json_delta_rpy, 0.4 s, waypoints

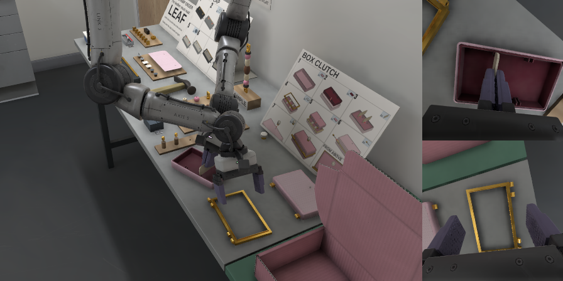R 459 -81 112, 45 -4 -89, -10 -99 0, 94. L 241 -59 49, 13 -32 -94, -92 -39 1, 1. Base. Camera 1148 -534 871, -72 38 -59, 47 89 1

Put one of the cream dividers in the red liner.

{"right": {"position": {"x": 0.1, "y": 0.1, "z": -0.2}}, "left": {"position": {"x": -0.1, "y": 0.1, "z": -10.4}, "rotation": {"roll": -0.5, "pitch": -0.1, "yaw": 0.2}, "grip": 0.01}, "base": {"forward": -0.4, "left": 0.0, "turn_left": 0.0}}
